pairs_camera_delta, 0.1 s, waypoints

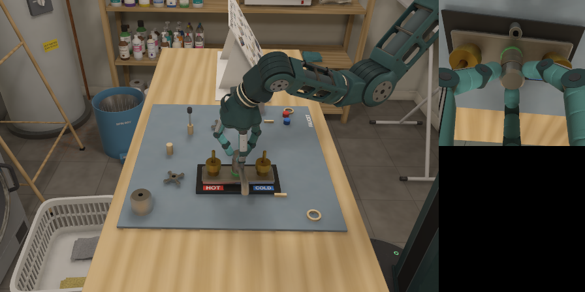R 47 18 951, -1 80 60, 92 24 -32, 26, tips 0 -22 151, 19 11 152, -17 10 151. Base. Camera 680, 1 -80 -60

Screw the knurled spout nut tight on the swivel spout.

position x=+0 y=-8 z=-6 rotation rx=+0.0 ry=+0.2 rz=+0.7 grip=-5 thumb thumb_x=+0 thumb_y=+1 thumb_z=-1 index index_x=-1 index_y=-1 index_z=-1 middle middle_x=+3 middle_y=-2 middle_z=-1 | base forward=+0 left=+0 turn_left=+0.0
